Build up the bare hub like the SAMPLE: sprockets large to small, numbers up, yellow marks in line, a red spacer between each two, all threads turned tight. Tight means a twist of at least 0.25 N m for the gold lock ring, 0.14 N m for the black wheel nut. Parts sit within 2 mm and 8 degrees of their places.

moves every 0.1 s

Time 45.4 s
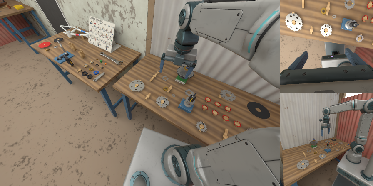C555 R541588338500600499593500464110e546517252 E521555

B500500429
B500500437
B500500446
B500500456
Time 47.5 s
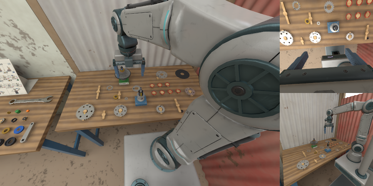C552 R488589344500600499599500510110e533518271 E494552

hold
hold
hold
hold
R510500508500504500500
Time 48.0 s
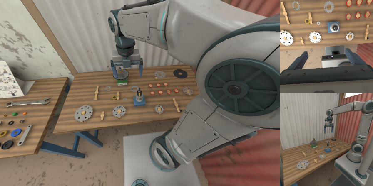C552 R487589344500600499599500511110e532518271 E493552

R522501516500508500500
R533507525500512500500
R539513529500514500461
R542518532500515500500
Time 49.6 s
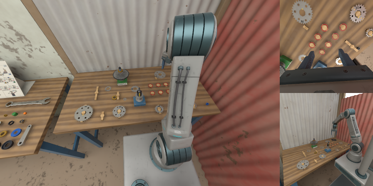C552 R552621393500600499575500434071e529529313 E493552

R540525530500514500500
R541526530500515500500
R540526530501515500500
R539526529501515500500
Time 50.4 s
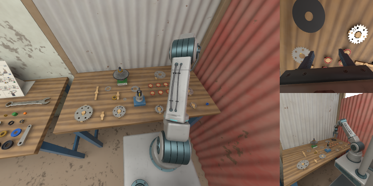C552 R586643418499600499540499409071e544555344 E493552

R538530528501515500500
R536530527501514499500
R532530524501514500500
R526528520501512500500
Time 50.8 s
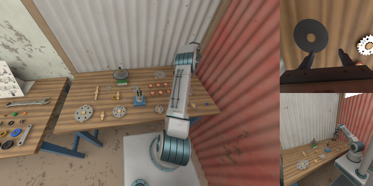C552 R600655428499600500521500402071e555576354 E493552

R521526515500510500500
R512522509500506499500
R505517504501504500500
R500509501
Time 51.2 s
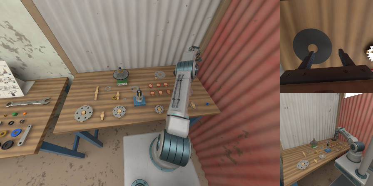C552 R605664432500600500512500401071e562589357 E493552

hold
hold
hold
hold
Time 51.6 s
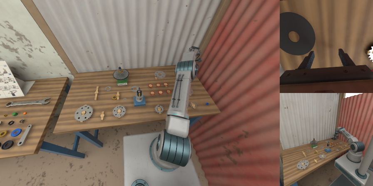C552 R604664432500600500512500401071e562589357 E493552

R500487500
R500473500
R500459500
R500453500
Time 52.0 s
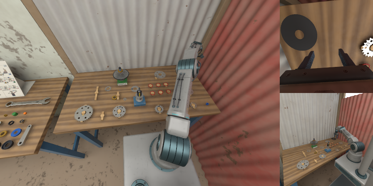C552 R604652432500600500513501401071e562585356 E493552

R501450500
R501454499
R500460500
R499469500
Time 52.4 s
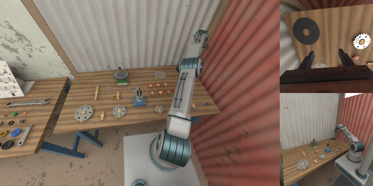C552 R604634432500600500513500401071e564582354 E493552

R500482500
hold
hold
hold
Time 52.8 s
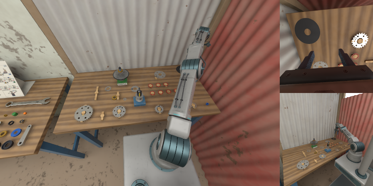C552 R605631432500600500512500401071e566584353 E493552

R499500499
R500495499e497494501
R500486500e498487501
R500479501e500481501
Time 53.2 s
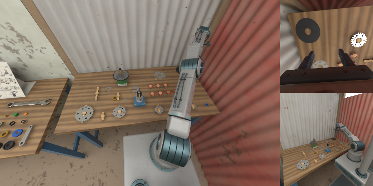C552 R604630432500600500513500401071e565585354 E493552

R500479500e500478500
R500484499e500482500
R500491500e500490500
Re500497500
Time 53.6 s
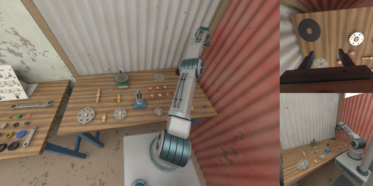C552 R604631432500600500512500401071e565584354 E493552

hold
hold
hold
hold
B507500500
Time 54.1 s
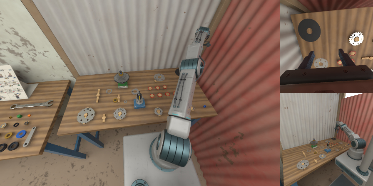C552 R604631432500600500513500401071e565584354 E493552

B521500500
B538500500
B549500500
B553500500
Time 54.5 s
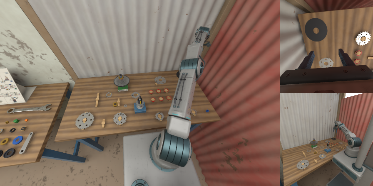C552 R604631432500600500513500401071e565584354 E493552

B548500500
B537500500
B521500500
hold
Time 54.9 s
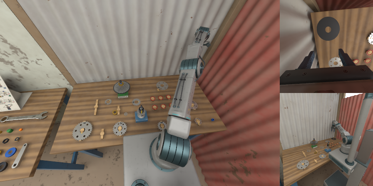C552 R604631431500600500513500401071e566584353 E493552

hold
hold
hold
hold
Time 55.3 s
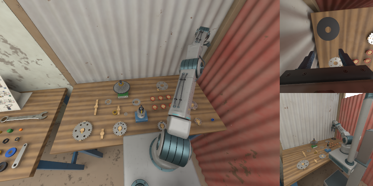C552 R604631432500600500512500401071e565584354 E493552

hold
R501500499500499500500
R508505496500495500500
R515512492500491500500
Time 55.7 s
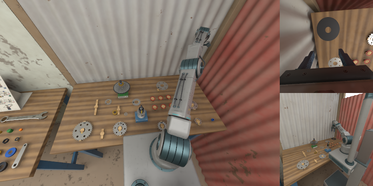C552 R606632431500600500515500401071e566583353 E493552

R522525488500487500500
R524539487500485500500
R524548487500484499500
R523551488500483499500
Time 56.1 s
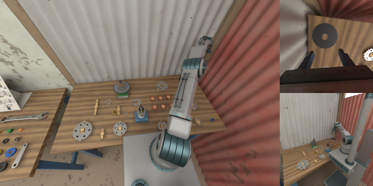C552 R615646426499600500535500406071e567582352 E493552

R520549489500484499500
R517548491500485500500
R512542493500487500500
R509536495500489500500
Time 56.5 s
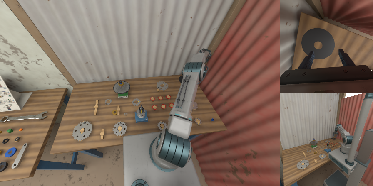C552 R622666422500600500555500416071e571589353 E493552

R504527498500492499500
R501519499
R500509500500499500500
R500503500
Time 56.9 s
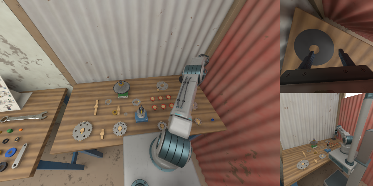C552 R623674421500600499561499420071e573593353 E493552

R500501500500500500500
hold
R500499500
hold
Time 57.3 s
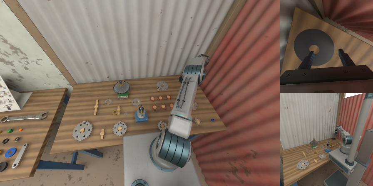C552 R623675421500600499561499421071e573593353 E493552

R500502500
R500505500
R500506500
R500506500
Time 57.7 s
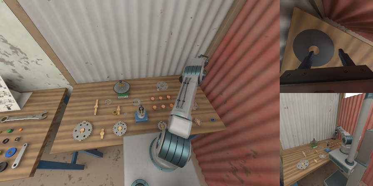C552 R623676421500600499561499420071e573594354 E493552

R500506500
R500506500
R500505500
R500505500
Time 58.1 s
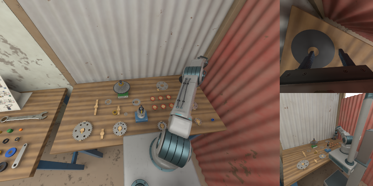C552 R623679421500600499561499420071e573596354 E493552

R500506500
R500506500
R500505500
R500504500
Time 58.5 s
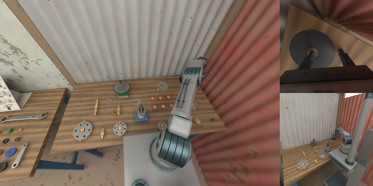C552 R623681421500600499561499420071e573597354 E493552

R500503500
R500503499
R500502499
R500502500
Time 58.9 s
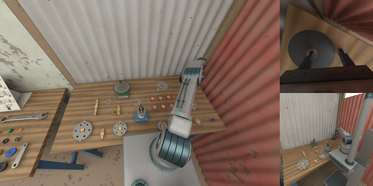C552 R623682421500600500561499421071e573598354 E493552

R500500500
hold
hold
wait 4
R500501500500500501471
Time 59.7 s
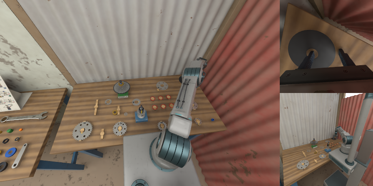C552 R623682421500600499561499420071e573598354 E493552

hold
hold
hold
R499499500
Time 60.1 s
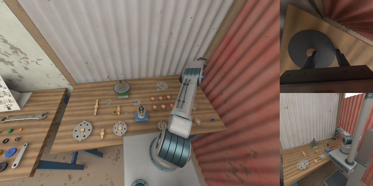C552 R623682421500600499561500420053e574599354 E493552

R499488499
R498474499500498500500
R494459498499496499500
R489453496499495499500
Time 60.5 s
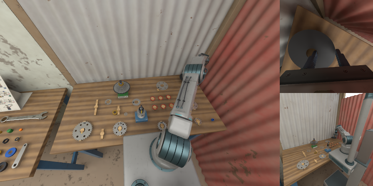C552 R622670421500600499563499423053e572591353 E493552

R481451494499494499500
R474453491499493500500
R468457489499493500500
R464461487499494500500
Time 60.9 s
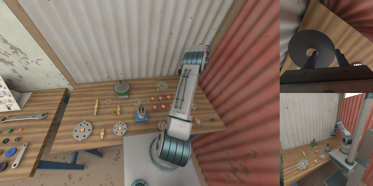C552 R610652417501600498570498429053e563572350 E493552

R460466486499494499500
R457469485499494499500
R455473484499493499500
R454475484499493500500
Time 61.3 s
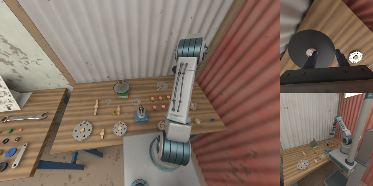C552 R593639410502600498577497436053e549554342 E493552

R453478483499494500500
R452480483499494500500
R451483483499494499500
R451484483499494499500
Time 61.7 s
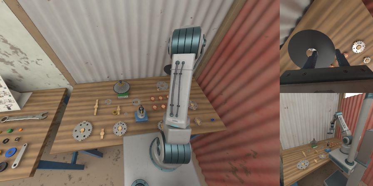C552 R573631403504600497582495443053e538542333 E493552

R450486483499494500500
R450488482499493500500
R449490482500493500500
R449491482500494499500
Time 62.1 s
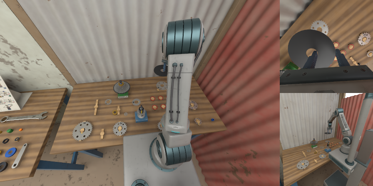C552 R552627396504600497587495451053e529534322 E493552

R449492482499494499500
R449493482499494499500e481490479
R449495482499494500500
R452496483500494500500
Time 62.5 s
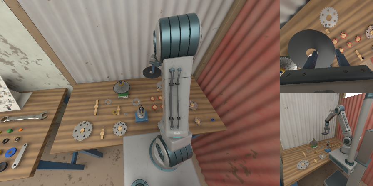C552 R531624389506600497591493459053e521529313 E493552

R469498489500496500500
hold
hold
hold
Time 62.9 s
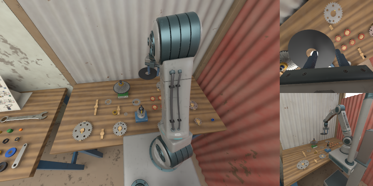C552 R525624387506600497592493461053e519528310 E493552

R500499500
hold
hold
R500499500
hold
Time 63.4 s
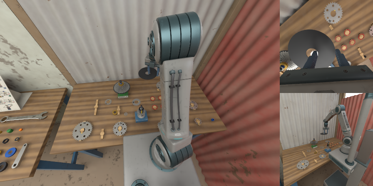C552 R525624387506600497592493461053e520528310 E493552

hold
hold
R480501493500497500500
R459502485500494499500
R447502480500493498500
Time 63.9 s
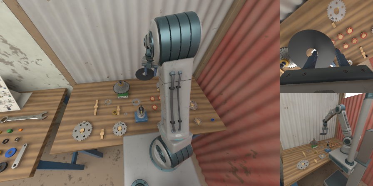C552 R517624384507600497593493465053e517527307 E493552

R447503480499494499500
R449503481499494500500
R449504481500494500500
R448505481500494500500
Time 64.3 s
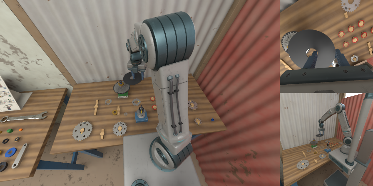C552 R496625376509600497596491473053e512527303 E493552

R448506482500493499500
R449508482499493499500
R450510481499494500500
R450512481500494500500
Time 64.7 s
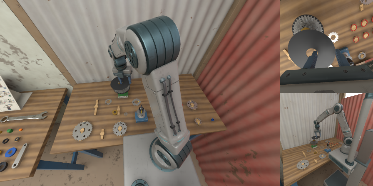C552 R475629369510599498598489482053e505528303 E493552

R450512483500494500500
R450515482500494500500
R451517483500494500500
R453520482500493499500
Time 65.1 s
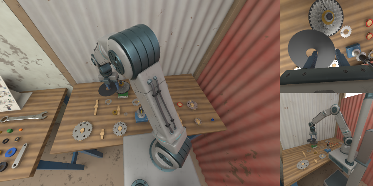C552 R454635362511599499599489491053e495533304 E493552

R454522483500493499500
R455525484500494500500
R457529485500494500500
R460534486500493500500
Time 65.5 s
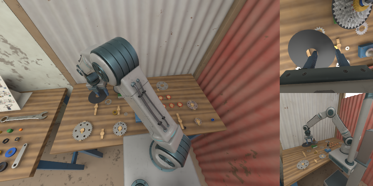C552 R435645355513599500599487500053e483541305 E493552

R464538487500493500500
R472540490500494500500
R479541492500495500500
R488539495500495500500
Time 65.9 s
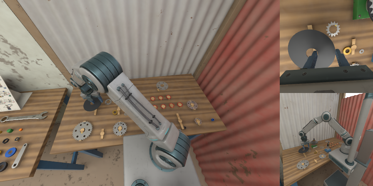C552 R423661351514599501599486509053e471552308 E493552

R494534497500496500500
R498525499
R500518500
R500510500
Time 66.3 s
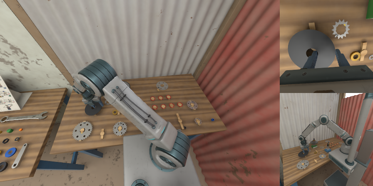C552 R421673350514599501598486513053e467558310 E493552

hold
hold
R501499500
hold
R501502501501500500500
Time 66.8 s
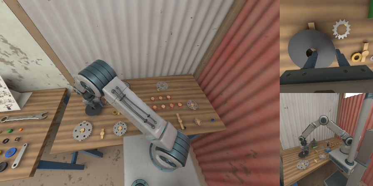C552 R421674350514599501598486512053e466559310 E493552

R500504501
R500505500
R500504500
R501504500
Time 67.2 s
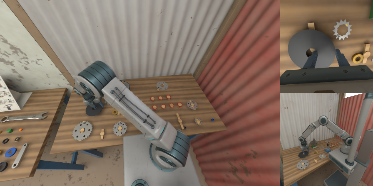C552 R421676351514599502598486512053e466560310 E493552

R500504500
R500504500
R500503500
R500500500
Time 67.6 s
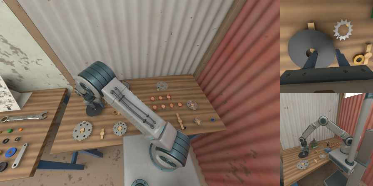C552 R421677351513599502598487512053e465560311 E493552

hold
hold
hold
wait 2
R501500500500500500510
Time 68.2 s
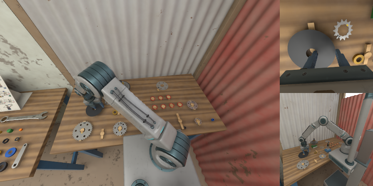C552 R421677351514599502598486512053e465560310 E493552

hold
hold
hold
R500499500
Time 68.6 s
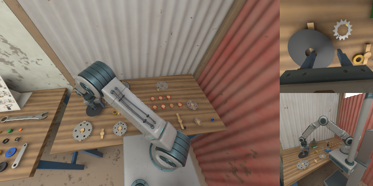C552 R421677351514599502598486512063e465560311 E493552

R500488500
R500474500
R500459500
R500451500
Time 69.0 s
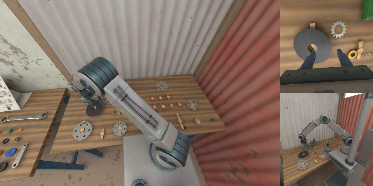C552 R421665351514599502598486512063e468555308 E493552

R500446500
R500445500
R501447500
R500451500
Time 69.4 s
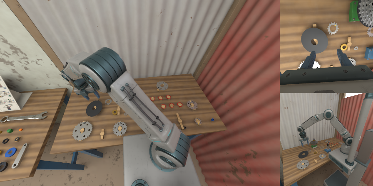C552 R421642350513599502598486512063e476545304 E493552

R500458501
R500466500
R500480500
R500492500
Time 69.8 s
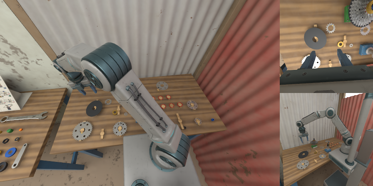C552 R421631351513599502598486512063e479541302 E493552

hold
hold
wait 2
R501501500
hold
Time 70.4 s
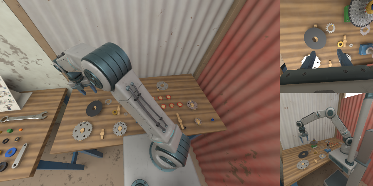C552 R421631351514599502598486512063e480541302 E493552

hold
R500500500
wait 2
B493500500
B479500500
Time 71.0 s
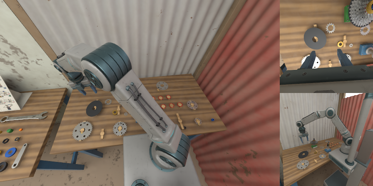C552 R421631350514599502598486512063e480541301 E493552

B463500500
B450500500
B442500500
B440500500
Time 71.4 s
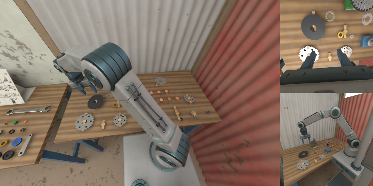C552 R421631350514599502598486512063e480541302 E493552

B443500500
B451500500
B463500500
B478500500
